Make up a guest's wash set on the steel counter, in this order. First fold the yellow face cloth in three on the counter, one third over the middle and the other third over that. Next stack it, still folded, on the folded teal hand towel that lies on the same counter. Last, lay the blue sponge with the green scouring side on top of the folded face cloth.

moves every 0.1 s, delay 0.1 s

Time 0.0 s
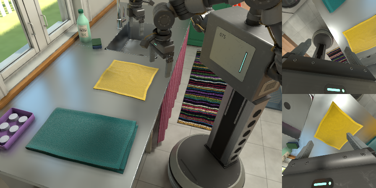C542 R495641531500600500545500411110e539556576 L520635436500600500455500589110e584547410

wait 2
R500500502
R499499505499499501500
R497499509498498501500
R496499514497497502500
R495500518497496502500e511506515
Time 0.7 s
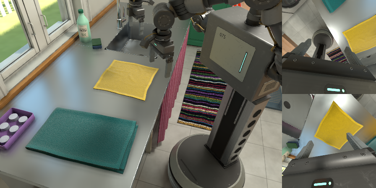C542 R495640533499600498547499412110e540558579 L520635436500600500455500589110e584547410

R495500521497495503500e513507517
R495501524496494503500e515509519
R495503527495493503500e515514524
R496506530495491503500e516518526
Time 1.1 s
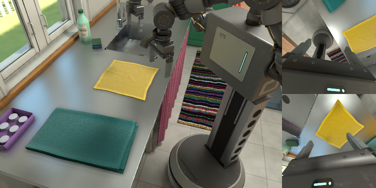C542 R493640540496600494552497414110e544560584 L520635436500600500455500589110e584547410

R496509532494490504500e516522527
R497513532494488504500
R497517532494487505500
R498521530494485505500
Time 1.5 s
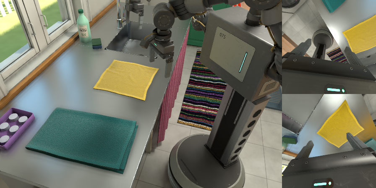C542 R491644553493598484564492424110e551571597 L520635436500600500455500589110e584547410

R499525527494483505500e511537527
R499530524494481505500e508540525
R499535519494479506500e504543522
R498539514494477506500e501544519
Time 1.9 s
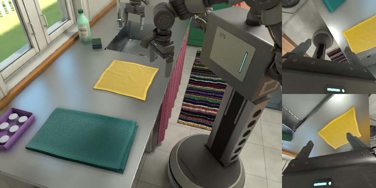C542 R491654564491596474580491441110e555586607 L520635436500600500455500589110e584547410

R498541507494474507500e497545515
R497542501494472507500e491547511
R496543495495470508500e487545507
R495543489496468509500e483543503
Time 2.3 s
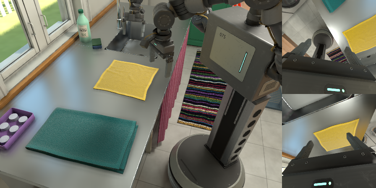C542 R490668566493593464594495467110e554599611 L520635436500600500455500589110e584547410

R494542484497466510500e479538498
R492539480497465511500e475535493
R491535478498464511500e472531491
R489531476499462512500e469526487
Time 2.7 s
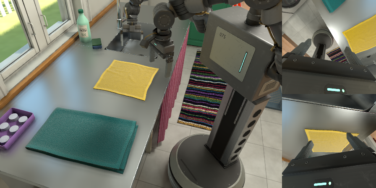C542 R488684561499590457599506510110e546614611 L520635436500600500455500589110e584547410

R488527477501462512500e467519484
R488522479502462513500
R487518480503462513500e469511482
R485513483504462513500e469503480 Le499499500
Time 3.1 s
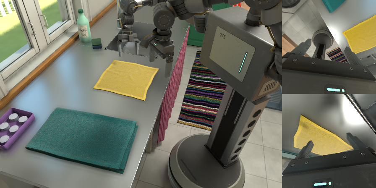C542 R482695552507591459577522560110e532623604 L520635436500600500455500589110e584546410

R483508487505463512500e470496479
R481503492506462513500e471489478 Le500501500
R479499495507461513500e473485478
R481496500508466511500e478484480
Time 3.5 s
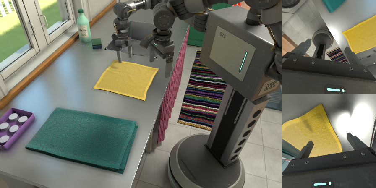C542 R477698547509594467543526586110e524622598 L520635436500600500455500589110e584546410

R482493503508470510500e482484482
R482490506508472509500e485481484
R483488509508474508500e488480486
R483486510508477507500e490481487
